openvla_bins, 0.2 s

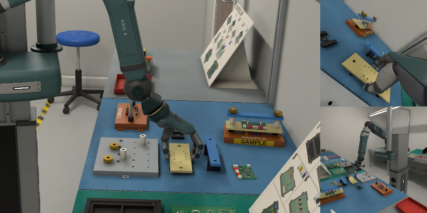R 56 136 1485, 0 93 37, 100 0 1, 52, tips 15 13 124, 23 80 125, 6 80 125. Base. Camera 679, 4 -93 -36

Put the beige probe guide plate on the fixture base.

128 116 123 128 128 128 99 128 128 128 128 128 128 128 128 128 128 128 128
